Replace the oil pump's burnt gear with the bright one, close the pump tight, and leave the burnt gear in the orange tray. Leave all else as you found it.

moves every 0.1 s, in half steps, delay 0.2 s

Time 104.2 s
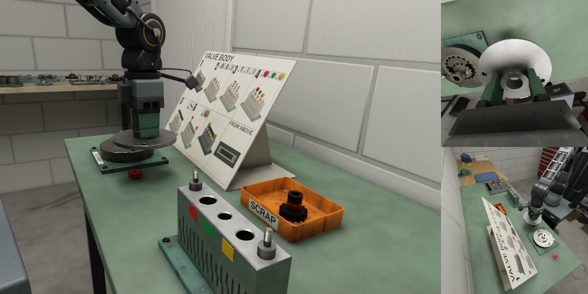C519 R460549411501600500556499417047e418458350

R443500594502470501500
R450502582500474500500
R460506564500480500500
R476516539502488501500
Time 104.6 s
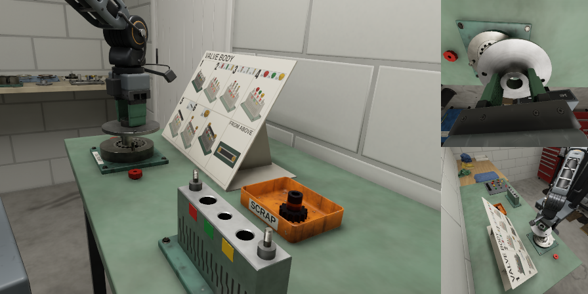C519 R448550430501600500572499431047e418462361

R491524518502494501500
R498518506
hold
hold
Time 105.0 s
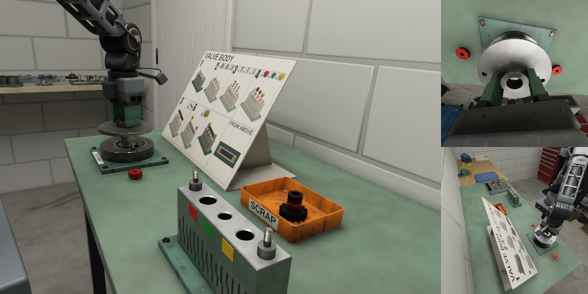C519 R445554436500600500576500435047e418465365

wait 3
R501500498
R500504500
R500508500
R500510500
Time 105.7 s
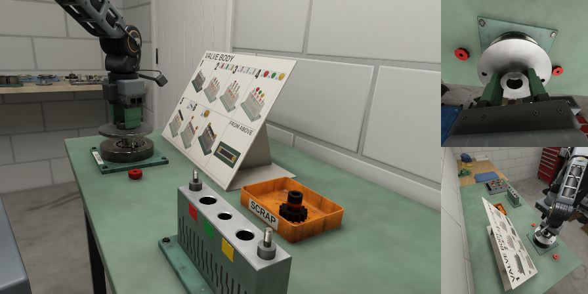C519 R445554436500600500576500435047e418465366

R499510497
R499510497
R500508500
R500510500
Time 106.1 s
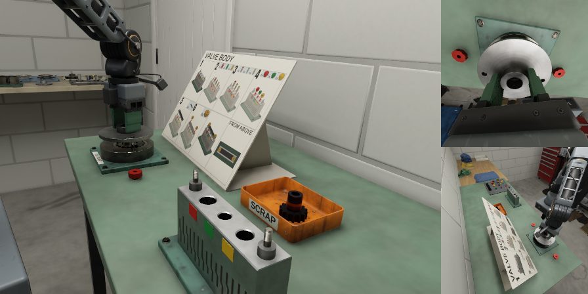C519 R445557435500600500576500435047e418465366

R500510500
R500508500
R500508500
R500510500
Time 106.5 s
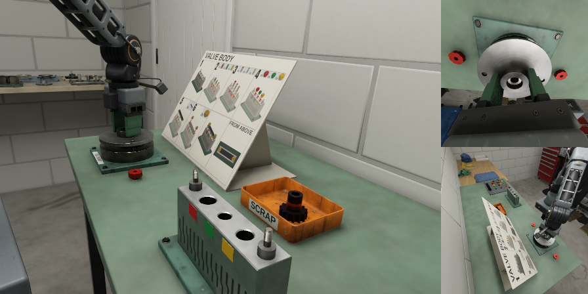C519 R445559436500600500576500435047e419466368

R500510500
R501510498
R501508498
R500508500
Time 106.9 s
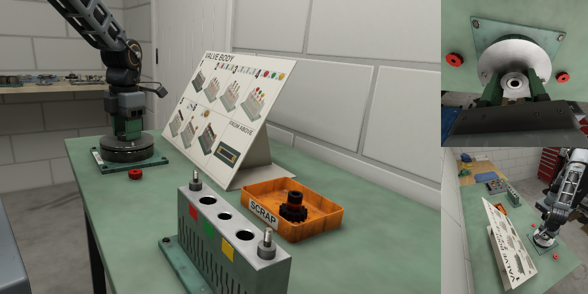C519 R445562436500600500576500435047e419467369

hold
R498504499
hold
R500502500
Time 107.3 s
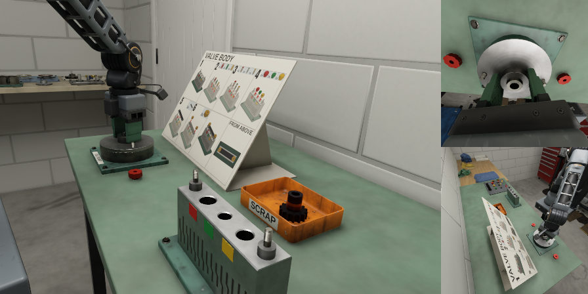C519 R445563435501600500576500435047e419467369

R500498500
hold
hold
hold
R500498500500500500513
R500500500
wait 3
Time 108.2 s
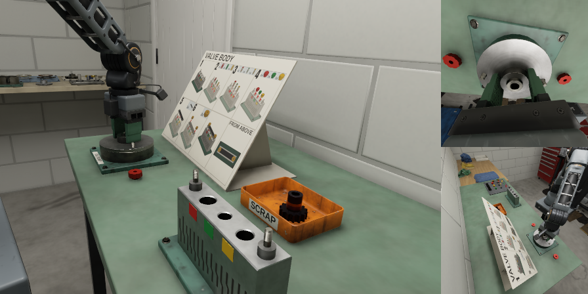C519 R445563436500600500576500435049e419467369

hold
hold
R500488500
R501468498500500500486
R506454487500502500500
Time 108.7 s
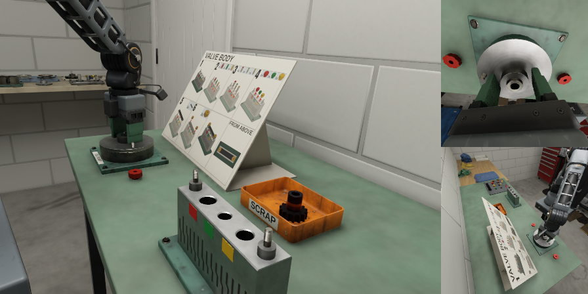C519 R444563435500600500576500435060e419467369

R514456471500504500500
R528470444499508502500
R541492417499512502500
R548508402500514500500
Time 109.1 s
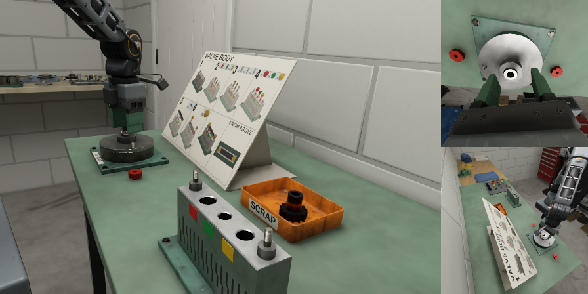C519 R447554431500600501574500433049e418463361

R547514404498514499500
R535518425498510499500
R522524452500506500500
R511520476
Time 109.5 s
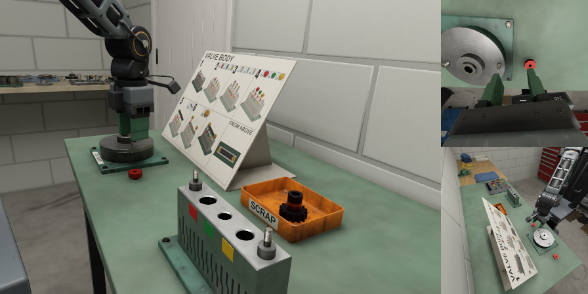C519 R456556412500600500567500426046e419459351

hold
R501500498498500499500
hold
hold
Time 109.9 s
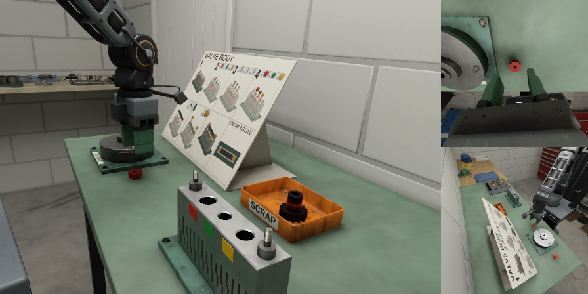C519 R458559407500600500566500425046e419459351

R500504500
R500522500
R500540500
R502550501
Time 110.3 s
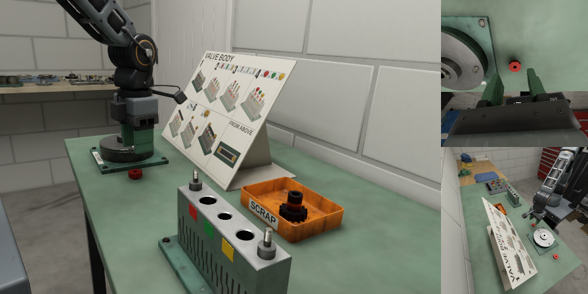C519 R459559407500600500566500425046e420459352

R500554500
R500546500
R500534500502500501477
R500520500
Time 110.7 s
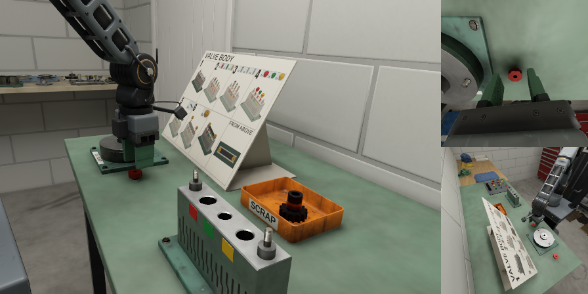C519 R459571407500600500566500425046e424462357

R500510500
R500504500
hold
hold
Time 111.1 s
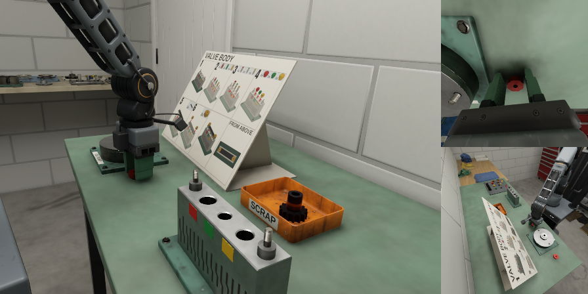C519 R459574407500600500566500425029e425463359

hold
R500500500500500500493
R500500500500500500504
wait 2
R500476500
R500452500
R499432502
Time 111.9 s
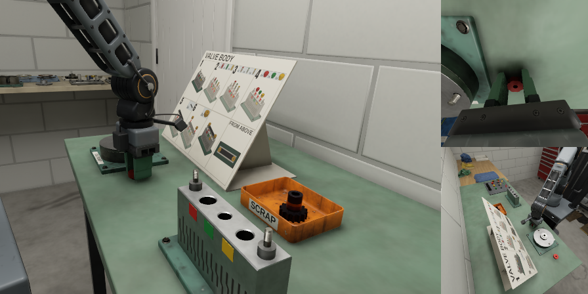C519 R459572407500600500566500425028e424463358

R498426511498498499500
R490438534498492499500
R480458559500486500500
R477480574499482502500
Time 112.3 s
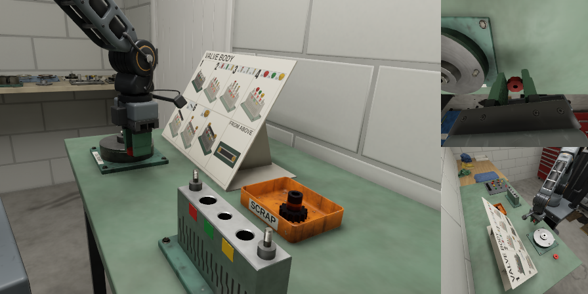C519 R458558410501600500568500427028e420460353

R479496572499482502500
R484512549500488500500
R492520526503494499500
R498516511
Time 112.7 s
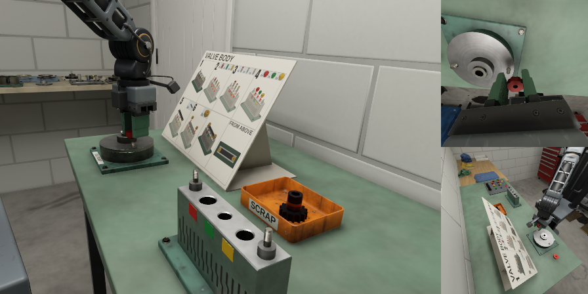C519 R453556424500600499576499435028e420463360

R498506503500498500500
R498500499
hold
hold
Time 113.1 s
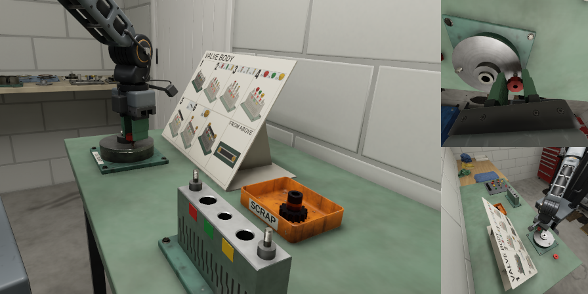C519 R452558426500600500577500436028e420463362

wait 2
R500502500
R500504500
R500508500
R500510500
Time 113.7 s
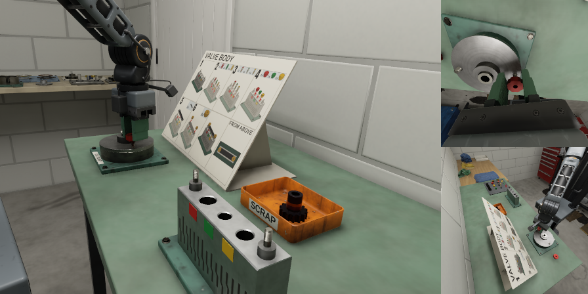C519 R453559425500600500577500436028e421464362

R500512500
R500512500
R500510500
hold
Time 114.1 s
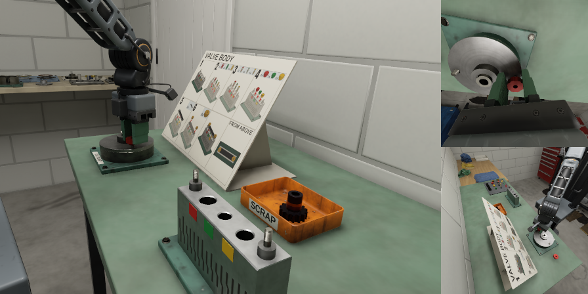C519 R453561425500600500577500436028e421464363

hold
R502504497500534500500
R503504495500570500500
R504504493500598500500
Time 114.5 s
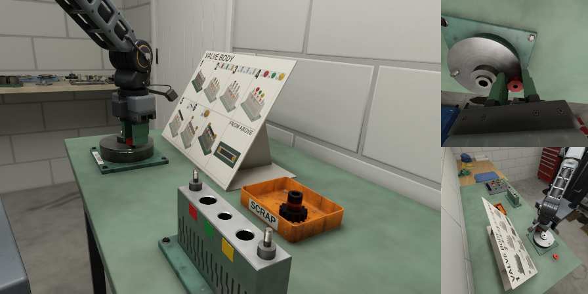C519 R453561425500600500571500429028e421464363

R503504492500614500500
R501504491501620498500
R498504492501622498500
R498504492500622500500
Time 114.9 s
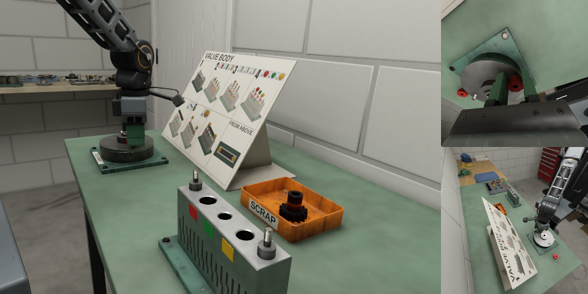C519 R453561424500600500500500400028e421464362

R496504492500622500500
R494504494500622500500
R493504496500622500500
R492504497500622500500
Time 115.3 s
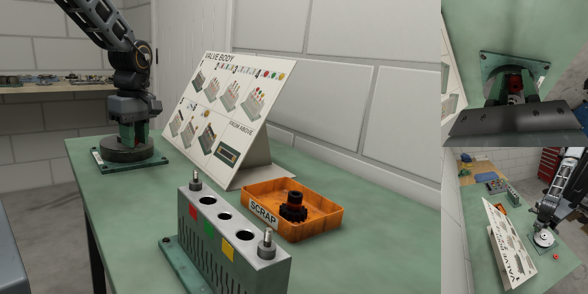C519 R453561422500600500422500437028e421463361

R493504500500622500500
R492504502501622498500
R493504503501622498500
R494504506500622500500
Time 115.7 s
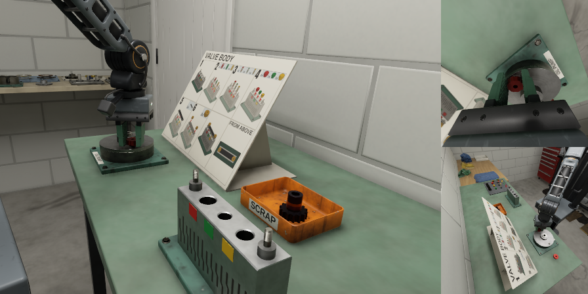C519 R451561422500600500402500521028e420463360

R496504507500620500500
R496504507500606500500
R498504506500586500510
R499504504500552500506
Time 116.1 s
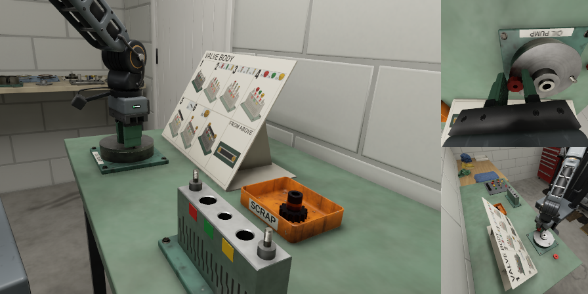C519 R449561423500600500451499587028e420463361

R502504501500522500500
hold
R500500500500498500500
R501498498500472500500
